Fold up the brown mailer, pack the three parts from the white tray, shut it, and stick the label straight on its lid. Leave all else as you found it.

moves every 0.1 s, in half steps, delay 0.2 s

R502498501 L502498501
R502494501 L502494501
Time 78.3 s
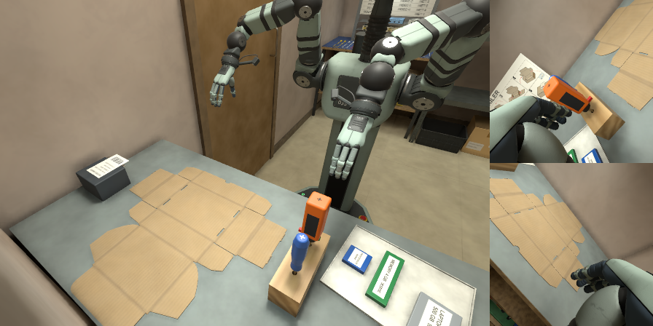C537 R481593468501600500444500417081t513490603i518589604m503590605r489590602e547518477 L556593370501600500555499584081t513510603i518411604m503411605r489410602e632521415

R502482501e498484499 L503482502e498484499
R503464502e500466497 L504464501e500466497
R503450502e501456498 L504452501e498458499
R504448501e503458500 L503448502e497458500
R503452500e500458500 L502452501e497460500
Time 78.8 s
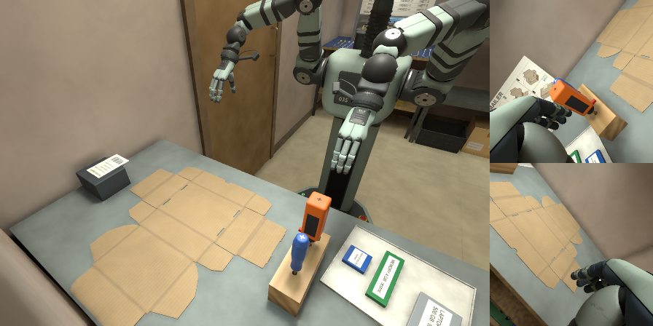C537 R481587468501600500444501417081t513490603i518589604m503590605r489590602e548514477 L556587370501600500555499584081t513510603i518411604m503411605r489410602e632517415

R502456501e498460499 L502456501e497460498
R502458501e498460499 L502458501e497460498
R502458501e498460499 L502458501e497462498
R503464502e495462496 L503464500e495462496
R503478502e492470494 L503478500e495470494
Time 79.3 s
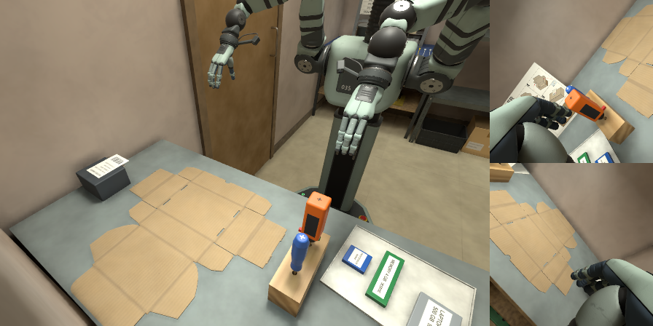C537 R481575467501600500444501417081t513490603i518589604m503590605r489590602e548502478 L556575370501600500555499584081t513510603i518411604m503411605r489410602e632505416

hold
hold
hold
L503496502
hold
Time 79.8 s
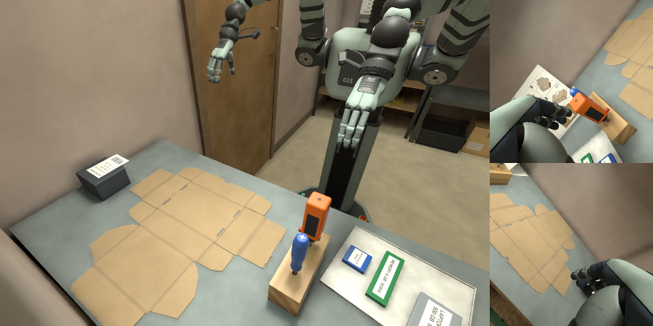C537 R481571468501600500444501417081t513490603i518589604m503590605r489590602e547496477 L556571370501600500555499584081t513510603i518411604m503411605r489410602e632499415

B502497500
B506488500
B512475500
B518463501
B523453501
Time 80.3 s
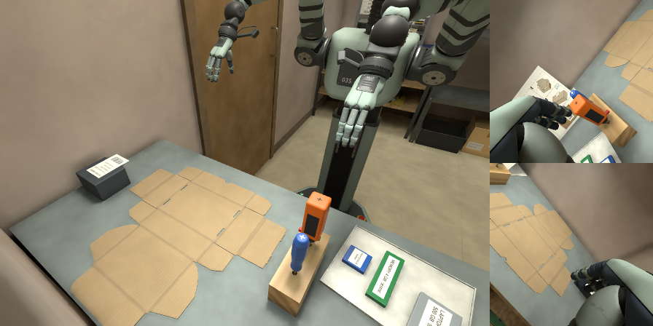C537 R480570468500600500444500417081t513490603i518589604m503590605r489590602e545496477 L555571370500600500555499584081t513510603i518411604m503411605r489410602e630499415

B525448500
B525448500
L509496501 B524451500
B521458501
B516467501
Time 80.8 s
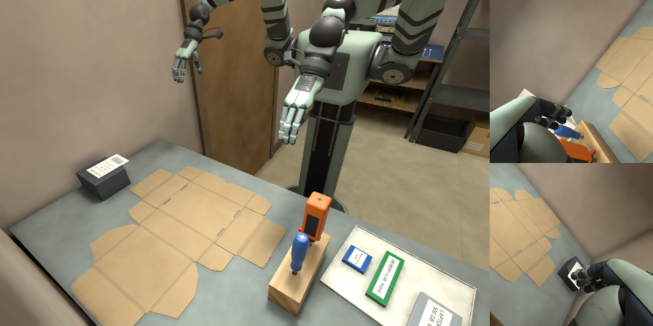C537 R447571472501600500444501417081t513490603i518589604m503590605r489590602e518496481 L523571374501600500555499584081t513510603i518411604m503411605r489410602e602499419

B510479500
hold
hold
hold
hold
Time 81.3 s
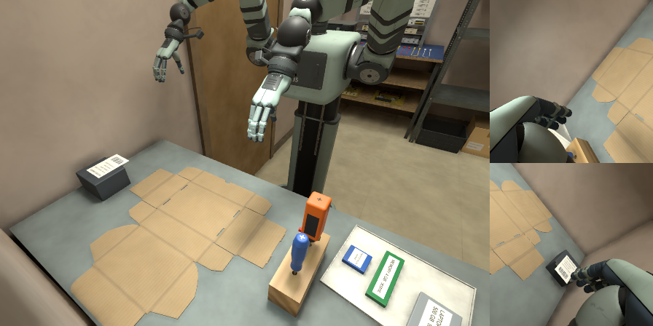C537 R433571474501600500444501417081t513490603i518589604m503590605r489590602e502496483 L509571376501600500555499584081t513510603i518411604m503411605r489410602e587499421

hold
hold
hold
hold
hold
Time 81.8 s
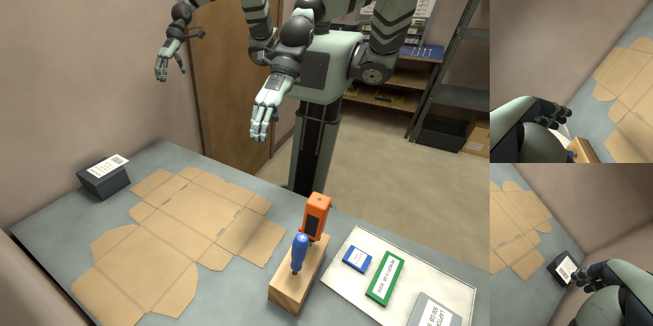C537 R434571473501600500444501417081t513490603i518589604m503590605r489590602e501496483 L510571376501600500555499584081t513510603i518411604m503411605r489410602e586499421

hold
E503501
E520508
E545518
E565526
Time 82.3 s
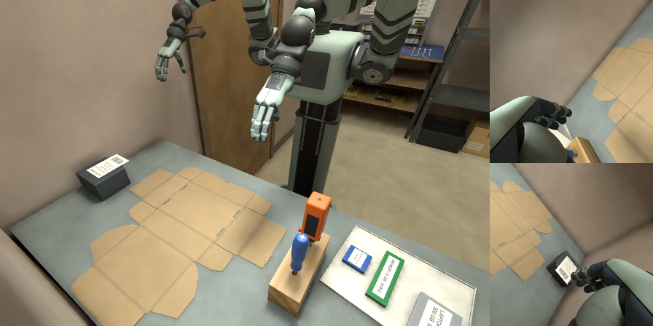C537 R435571473501600500444501417081t513490603i518589604m503590605r489590602e501496483 L511571376501600500555499584081t513510603i518411604m503411605r489410602e586499421

E565526
E546518
hold
hold
hold
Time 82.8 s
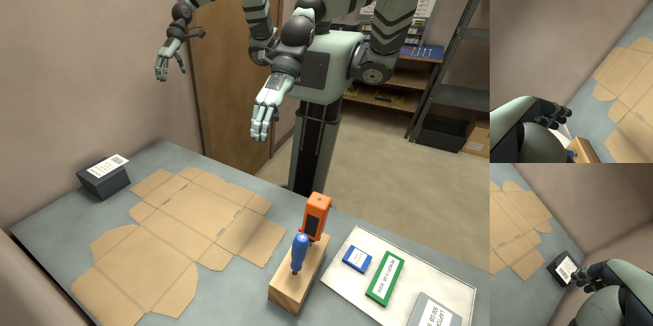C537 R435571473501600500444501417081t513490603i518589604m503590605r489590602e501496483 L511571376501600500555499584081t513510603i518411604m503411605r489410602e586499421

hold
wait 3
Lt515493502i501494498m500497500
Lt540468497i502483491m500486497r499494498
Lt550442483i503476485m500477493r498483492
Lt532425466i504474480m500471487r497478488
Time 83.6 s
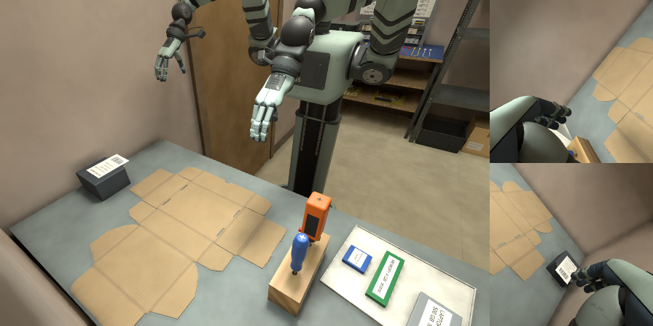C537 R435571473501600500444501417081t513490603i518589604m503590605r489590602e501496483 L511571376501600500555499584081t521507604i518408603m503409605r489410602e586499421

Lt499432462m500478487r497477484
Lm500489491r498487490
Lt486481489i500498498m500493493
Lt491494499i501503503m500502502
Lt493504507i501511511m501541517r501522514
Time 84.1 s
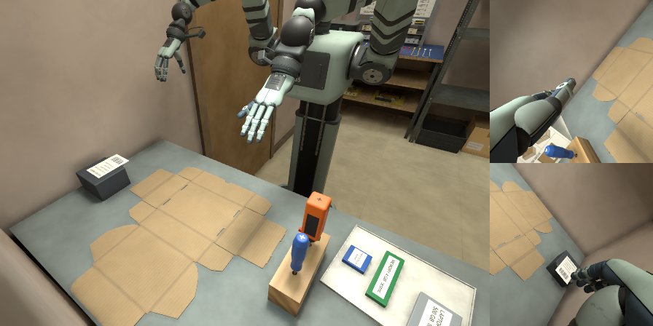C537 R435571473501600500444501417081t513490603i518589604m503590605r489590602e501496483 L511571376501600500555499584031t557421567i522380583m503376591r486382586e586499421

Lt489511512i502517514m501583501r504566511
Lt483516512i502521514m501582465r506584478
Lt483514509i501513508m501549451r504560450
Lt487508504i500510505m500513464
Lt494502499i500506502m500501486
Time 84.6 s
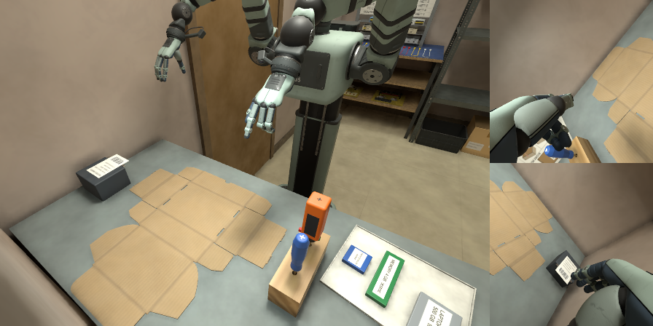C537 R435571473501600500444501417081t513490603i518589604m503590605r489590602e501496483 L511571376501600500555499584000t536428578i525400599m504462578r491460584e586499421

Lt498502500m500500494r500499494
R501504494 L502504499
R489528461502500499500 L498532484500502500500t500502501
R479554424505500496500 L492564466t500501500
R472568404505500496500 L489580454500504500500
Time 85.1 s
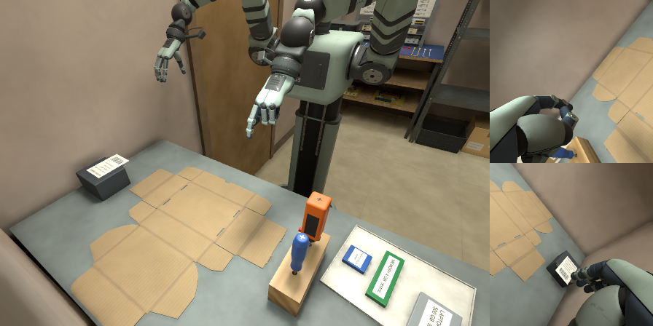C537 R434572472501600500444501417081t513490603i518589604m503590605r489590602e501496483 L510572375501600500555499584000t527434579i525408602m505467554r491468550e586499421

R471570402506500498500 L489580454
R474568407506500498500 L493576460500504503500
R477564411503498498500 L494574465
R477564411503498498500e467566455 L494574462498504501500
R473568408506500498500 L490578460
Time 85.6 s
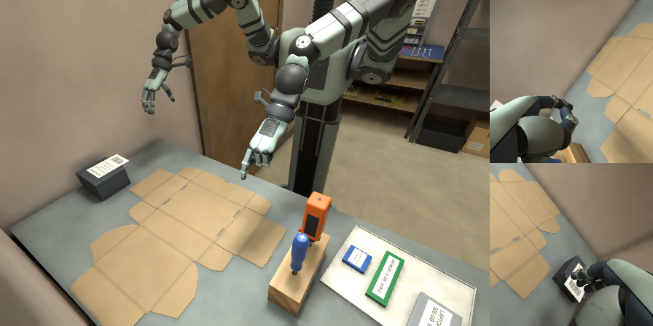C537 R427589449504600506445507417081t513490603i518589604m503590605r489590602e494509469 L507591365501600501557499582000t527434579i525408602m505467554r491468550e579510411

R473570406506500498500 L489578458500504500500
R471568407503500498500 L492578459
R473566408503500498500 L492578461500502503500
R475566414504500499500 L492578466500502503500
R476574423504500499500 L496580474498502501500
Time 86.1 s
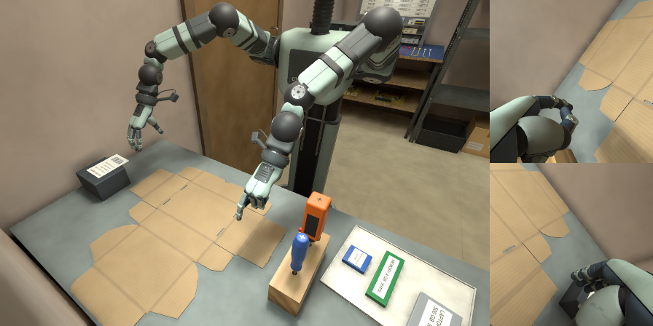C537 R419610421508599511446514417081t513490603i518589604m503590605r489590602e484527460 L504615352501600501560499580000t527434579i525408602m505467554r491468550e572526402

R479584434504500499500 L496580481498502501500
R485596459 L497582490
R493602483 L499582496
R499570498 L503554500
R501522504 L504516502
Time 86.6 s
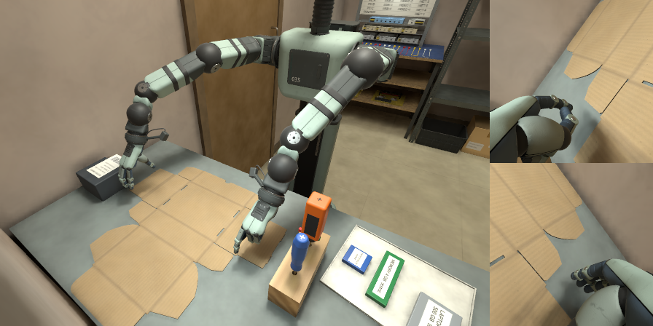C537 R413634403510598515446518418081t513490603i518589604m503590605r489590602e469553461 L502638346500600500562500579000t527434579i525408602m505467554r491468550e567545398

hold
hold
hold
hold
R506498505
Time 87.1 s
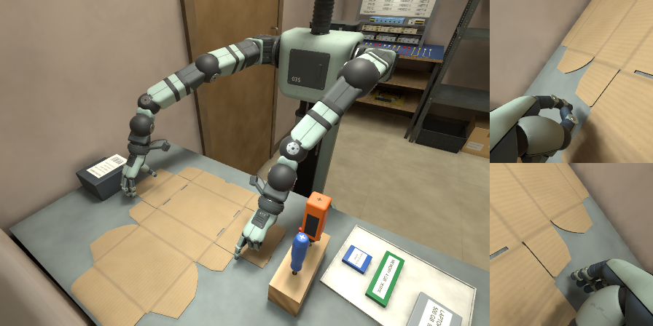C537 R412640403510598514446517418081t513490603i518589604m503590605r489590602e467562463 L503643346500600500562500579000t527434579i525408602m505467554r491468550e565550397

R509496506
hold
hold
hold
R505502504 L501504502
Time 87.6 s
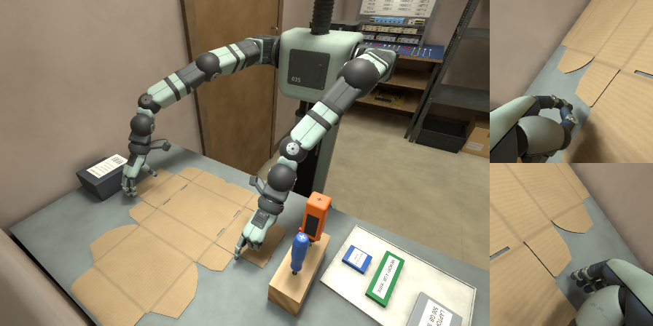C537 R413640403510598515446517418081t513490603i518589604m503590605r489590602e468561462 L503643346500600500562500579000t527434579i525408602m505467554r491468550e565550397

R508514507 L504514502
R509522509 L505522504
R508520507 L505522504
R508514507 L505516506
R510508510 L506506508
R515504517 L511502515
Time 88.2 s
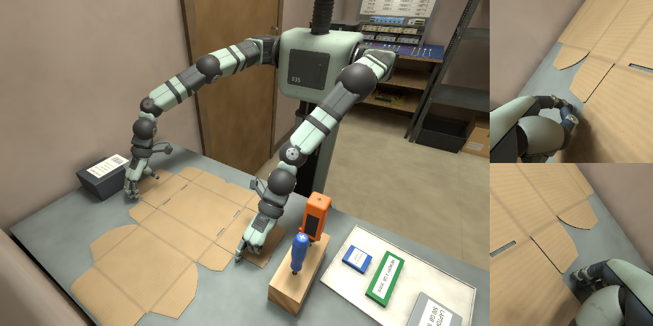C537 R414644404510598515446518418081t513490603i518589604m503590605r489590602e468563462 L503647347500600500562500579000t527434579i525408602m505467554r491468550e565553397

R523502528 L521502525i499501501
R533500538m500497501 L529504536
R539498546 L537504544
R544498550m500497501 L542504551
R548496552m500497501 L546508553i500504502
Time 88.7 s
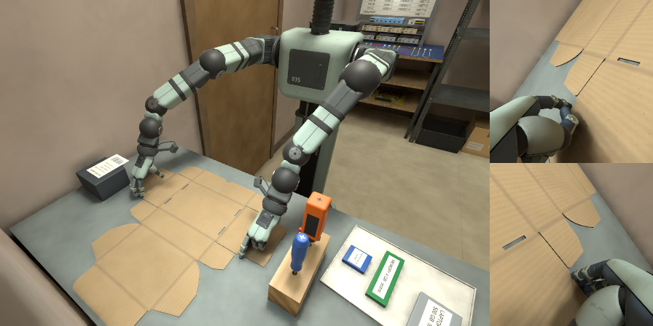C537 R417644409509599514446516417081t513490603i518590604m503592605r489590602e473556458 L506648351500600500562501579000t527434579i524405601m505467554r491468550e567550396

R551494552 L551508552i500505502
R551494549 L555510551
R554496547 L558510552i499508503
R556500543499500498500 L561512550i499509503
R560502538m500501500 L564512543
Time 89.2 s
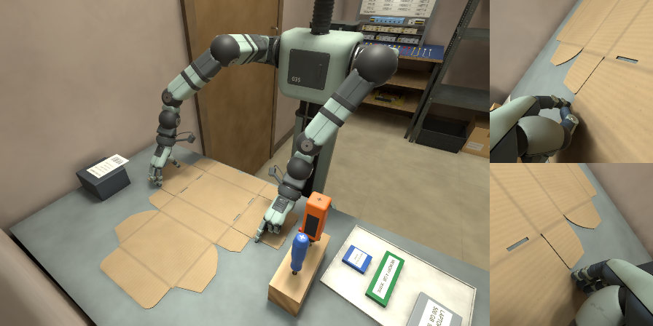C537 R430644423509599515446517418081t513490603i518589604m503589606r489590602e485545452 L518649364499600499561502579000t527434579i525403600m505467554r491468550e573542395

R562502531 L568512535
R562502524502500499500m501500499 L567512528
R555500514 L562514517i498511505
R548498505 L554512510i497513505
R543498501 L551512505i496514506
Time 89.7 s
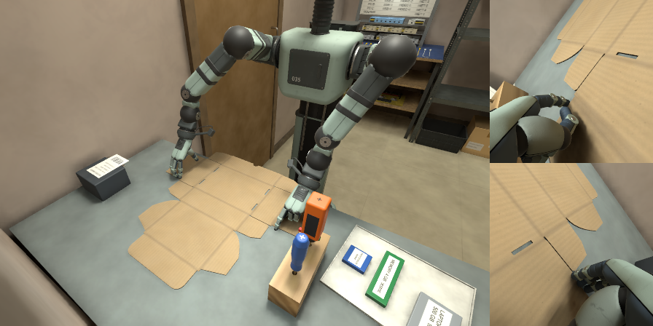C537 R444644432509599514446516417081t513490603i518589604m503590605r489590602e495540449 L532649374498600498561503579000t527434579i526401599m505467554r491468550e580538393

R540500500 L551510505i495516506
R540500500m500500501 L551510505
R538502502 L545512504i494516506
R521500502 L530512503i494517506
R498500501500500500500 L500500500500500500500i495518506
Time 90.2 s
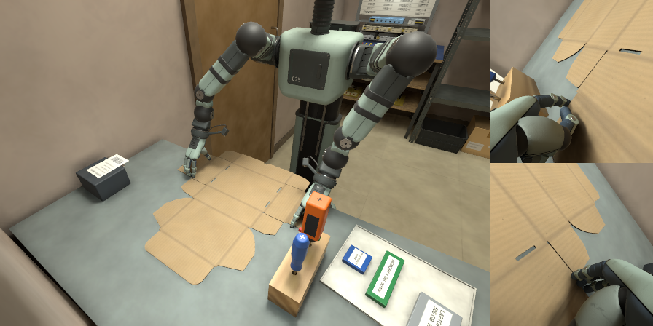C537 R457644433509599514446517417081t513490603i518589604m503590605r489590602e504537448 L545649376497600498562503579000t527434579i527402599m505467554r491468550e588536391

Li495518506
Li497516504
hold
L506508505i498513503
R490490500500502497500e483490507 L504502505504500495500
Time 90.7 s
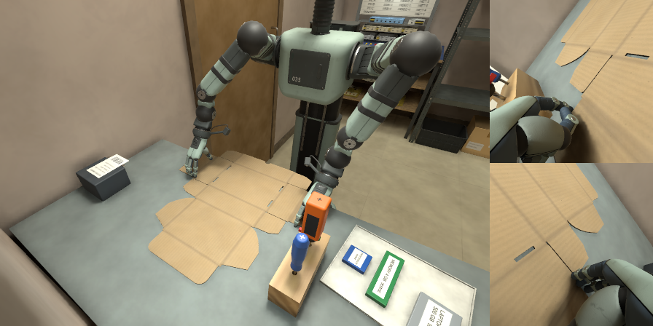C537 R458644433509599514446517418081t513490603i518589604m504590605r489590602e504537448 L545648375495600497562505579000t527434579i523411603m505467554r491468550e589536391

R469468495500508493500m499500500e453464524 L498488507505500494500
R454454491497520480500e420448543 L494474512504504492500i499511502
R456454487496538461500e407458553 L493464520504510492500i500505501
R461460484494550448500 L499462536504520495500i502492498
R466462480493554446500 L515470554502532496500i503488497
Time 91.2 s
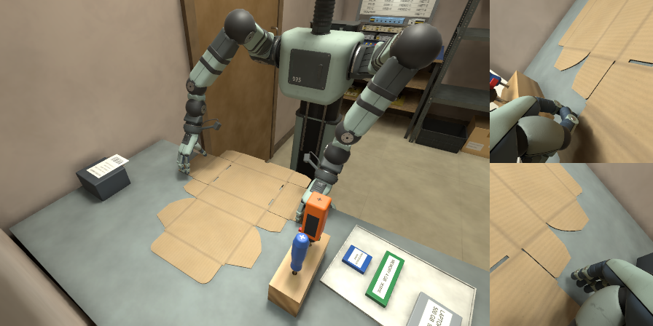C537 R451637431522597511439523424081t513490603i518589604m503590606r489590602e495530453 L544645376499600499563501577000t527434579i521423606m505467554r491468550e588532392

R467466479493556446500 L526476563502542496500i502489497
R469470475494556445500 L527480567502544496500i502491497
R470478472494556445500 L521486569503544498500
R468488469493556446500 L510494572502546499500
R470498462491556444500 L499500570500546500500
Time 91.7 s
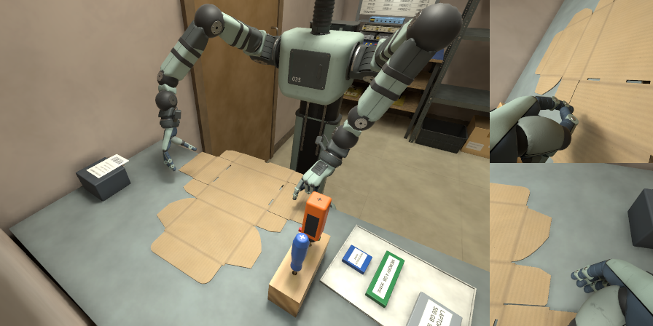C537 R444627423566573482428555458081t513490603i518589604m503590606r489590602e472528469 L548637392503600501585497552000t527434579i524410603m505467554r491468550e596524394

R473508456493556446500 L486508569500544500500
R473514450494556445500 L478514568501544502500
R473516446494556445500 L471518566501542504500
R474518444493558446500 L467520564499540506500
R476518443493558446500 L467522564500540503500
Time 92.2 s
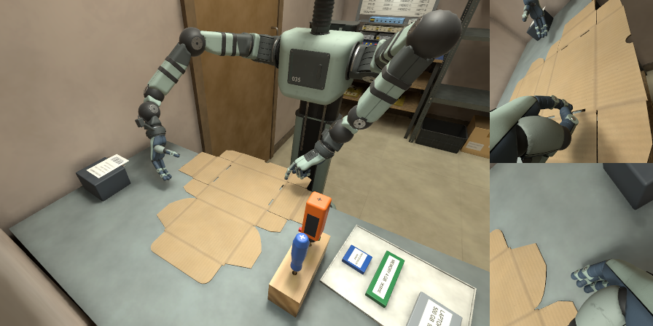C537 R437627411575536444448584485081t513490603i518589604m503590606r489590602e454545482 L546639409503600501599497516000t527434579i524408602m505467554r491468550e596527393

R483514456493546456500 L473516552500532503500
R493506480496524478500 L488508528500516503500
R502498496
hold
hold
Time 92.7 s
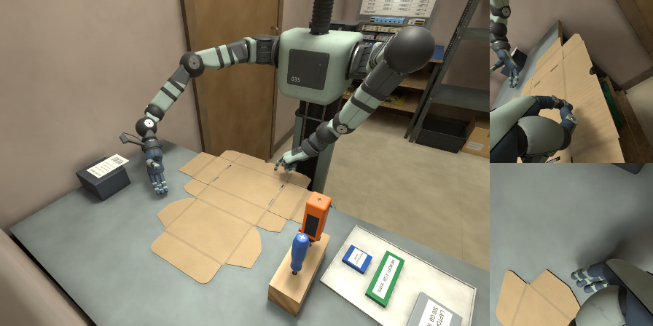C537 R430630398553505415483598495081t513490603i518589604m503590606r489590602e451565486 L538643422500600499599500486000t527434579i524408602m505467554r491468550e587534392

L500500500
hold
R503498500
hold
hold
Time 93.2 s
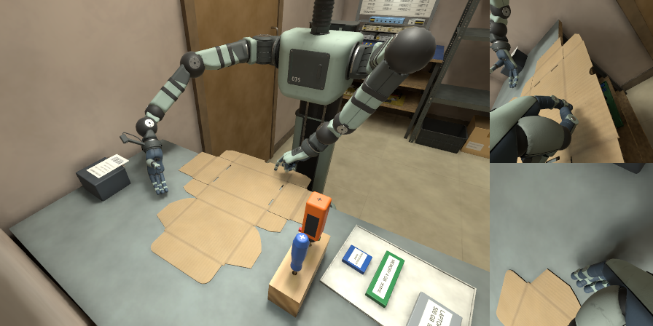C537 R430630397553505415483598495081t513490603i518589604m503590606r489590602e451565486 L538643422500600500599500486000t527434579i524408602m505467554r491468550e587534392

R505498496 L501510512500498500500
R505498494 L501522522500494500500
R505498494 L500526517
R506498495 L502526506
R506498495 L503526500
R510498490 L503524500
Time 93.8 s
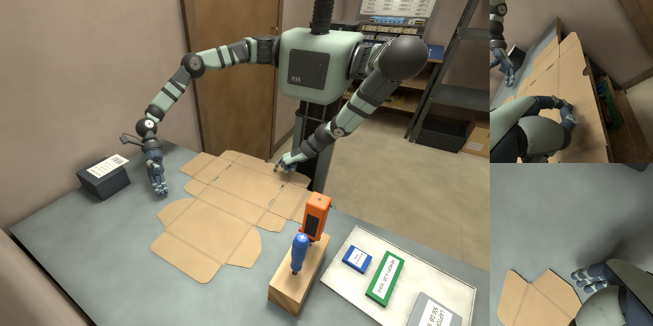C537 R430630396553505415483598495081t513490603i518589604m503590606r489590602e451566485 L538647425500600500599500489000t527434579i524408602m505467554r491468550e584539391

R525498477 L503514500
R540498463500498500500 Li500501501
R545498457
R547498456500498500500
R549498455
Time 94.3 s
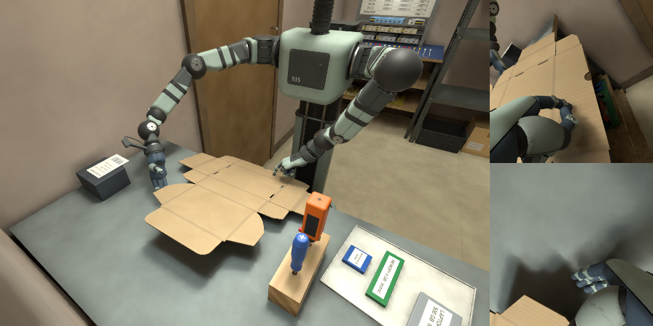C537 R435630391554505416483598495081t513490603i518589604m503590606r489590602e453566481 L538652425500600500599500488000t527434579i524407602m505467554r491468550e583544390

R542498459498498501500 L501498502i499501500
R528498477 L501482502e507484502
L497466500499496498500
R504496502500500500500 L475458496493474498500i500502500
L455462493489454498500i500501500e428448548
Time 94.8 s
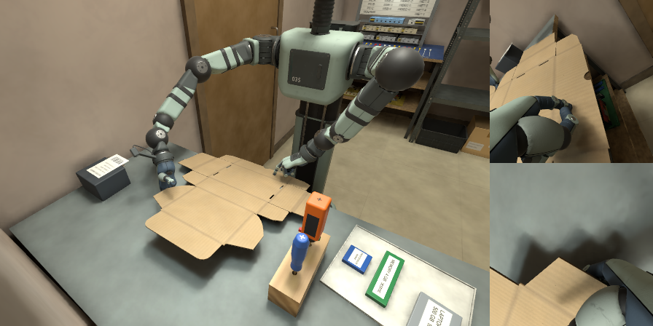C537 R445631380555505417483598495081t513490603i518589604m503590606r489590602e457566474 L538650425500600500599500488000t527434579i524407602m505467554r491468550e584542390

L447478489486448505500e419474549
L449496485485450513500i500499500e422510539
L454504484488452521500
L459502485496454528500
R504498502 L463502487498456528500
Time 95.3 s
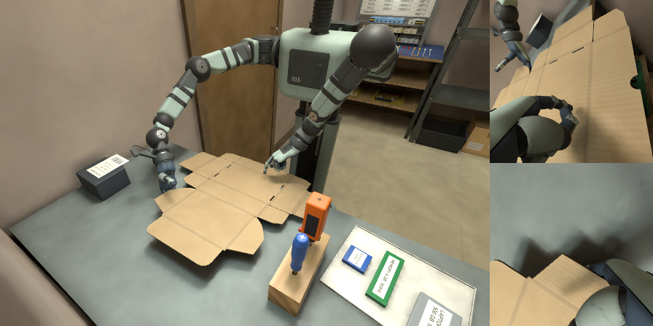C537 R445630380555505417483598495081t513490603i518589604m503590606r489590602e457566474 L527643422499599490597504525000t527434579i524408602m505467554r491468550e568534400

L465506489499458526500e439572532
L461508491498460521500e439574542
L468516494497468517500
L485528496497480510500
L499528498
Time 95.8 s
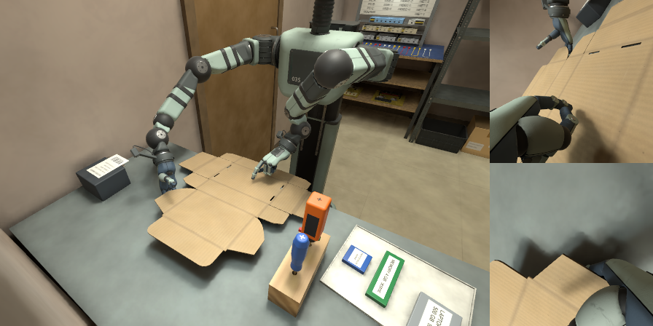C537 R445631380555505417483598495081t513490603i518589604m503590606r489590602e457566474 L515645418481597483576526560000t527434579i524408602m505467554r491468550e552550409

L504516499
Ri500499500
hold
hold
L504508502i500502501
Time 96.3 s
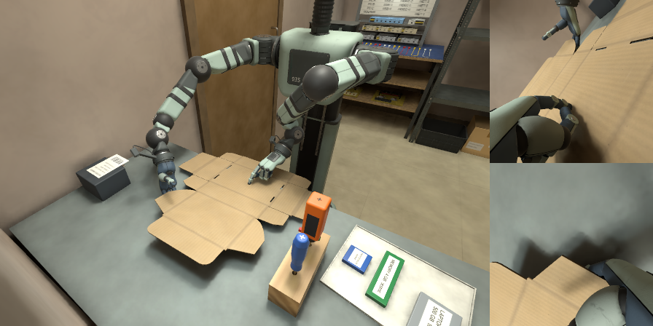C537 R445630380555505417483598495081t513490603i518589604m503590606r489590602e457566474 L512649417478595480570530565000t527434579i524407601m505467554r491468550e548558412

L504520502
L504520502
hold
L505506504i500505502
L505508504i500506502
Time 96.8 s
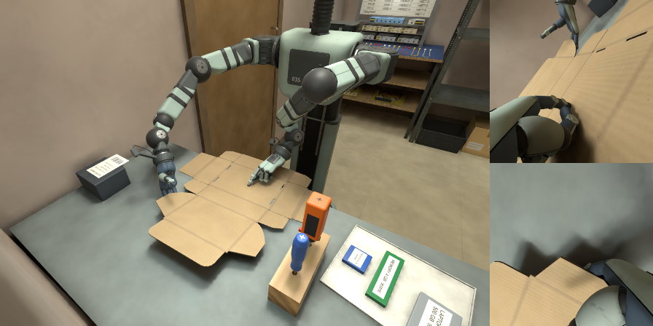C537 R445631380555505417483598495081t513490603i518589604m503590606r489590602e457566474 L512651417478595479569530565000t527434579i524405601m505467554r491468550e548560413

Ri500501500 L505510504
Li500507503
Ri500499500 Li500507503
Ri500497500
Ri500497500 Li500509503
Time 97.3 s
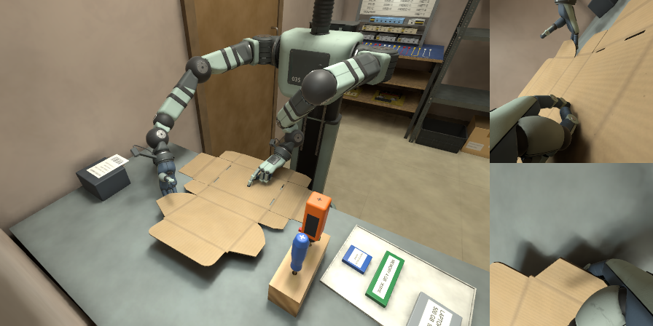C537 R445630380555505417483598494081t513490603i518590604m503590606r489590602e457566474 L512652417477595479569531565000t527434579i524403600m505467554r491468550e548561413

Ri500497501 L504510502i500510504
Ri500499501
Ri500500501 L505512504i500510504
Ri500501500r500499501 L505512504504498495500i500512504
Ri500502499 L505514504
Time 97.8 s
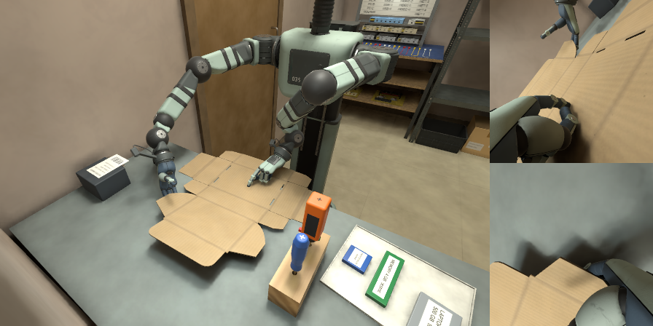C537 R445630380555505417483598494081t513490603i518587605m503590606r489591602e457566474 L512652417476595479569532565000t527434579i524404600m505467554r491468550e548561413

Rr500499500 Li500513504
hold
Ri500503499r500500499 Lt500501501
Rr500501500
Ri500503499
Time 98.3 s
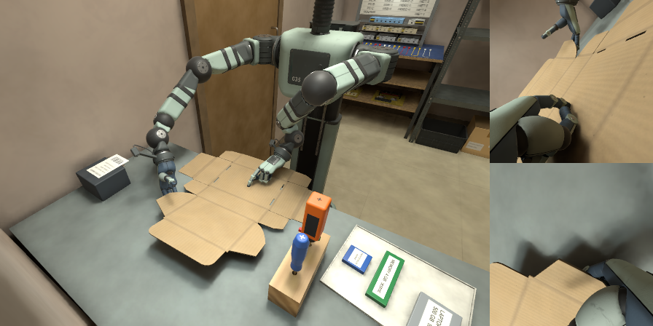C537 R446630380555505417483598494081t513489603i518587605m503590606r490589602e457567474 L512652417476595478569533565000t527434579i524404600m505467554r491468550e548562413

Ri500502499 Li501513505
R512476503494490509500
R527446510484476522500 Lt500501502i501514505
R533430521477472529500i499500500e496422508 Li500516505
R530428535474474532500i500501500 L508514504i500517505
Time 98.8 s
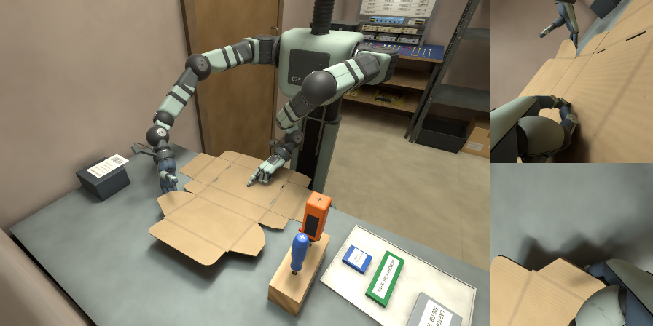C537 R447627381560505420478597490081t513489603i518590604m503590606r490590602e457565474 L512652417475594478568533565000t527434579i524404600m505467554r491468550e548562413

R531434546471474528500 Li500518505
R533444552472474526500m501499500r500498500 Lt500501501i500518505
R536452556472474530500i500499500r500497500 Li500519505
R541460559471476538500r500496501
R546470563472480543500 Lt500501501i500519506
